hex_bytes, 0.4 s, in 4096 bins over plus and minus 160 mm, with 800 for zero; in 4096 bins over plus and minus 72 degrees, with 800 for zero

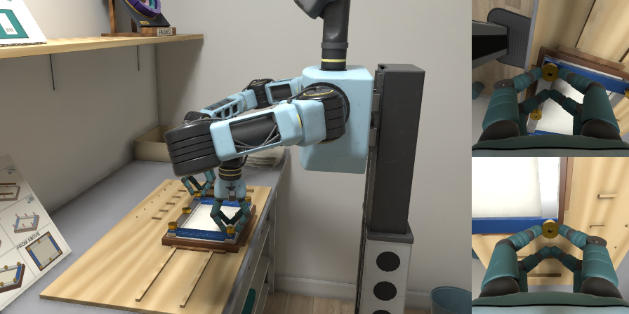R -117 510 1337, 0 100 1, -98 0 22, 20, tips 19 -18 130, 19 18 131, -19 6 126, -19 -6 126. L -15 510 1078, 0 100 0, -100 0 -6, 19, tips 18 17 130, 19 -18 131, -19 -7 126, -19 5 126. Base. Camera 1403, 0 29 96, 100 0 0

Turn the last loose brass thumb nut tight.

85174080680C7FADAFF417FC7BD82280086B83880086B8358007918348587478097FE7FCDB8F468008428158007A382D80079E82A80085C828800800800
